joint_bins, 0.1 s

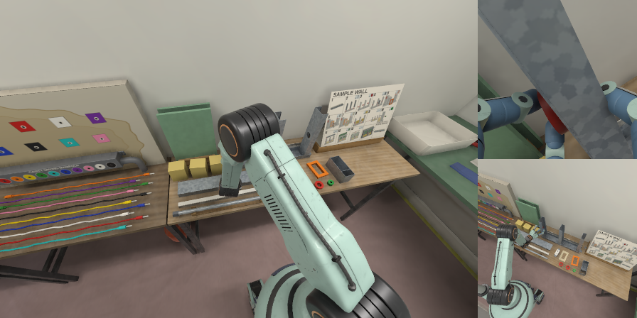R joints -22 54 113 36 -76 142, 625 105 150, 96 -22 -14, -24 -49 -84, 28, tips 0 -21 144, 23 12 142, -18 7 144. Torso joints 311. Base. Head -12 50. Camera 46 194 759, 63 -13 -77, -21 -98 0

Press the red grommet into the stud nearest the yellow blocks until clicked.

128 128 128 128 128 128 38 128 128 129 129 128 130 128 128 128 128 128 128 128 128 128
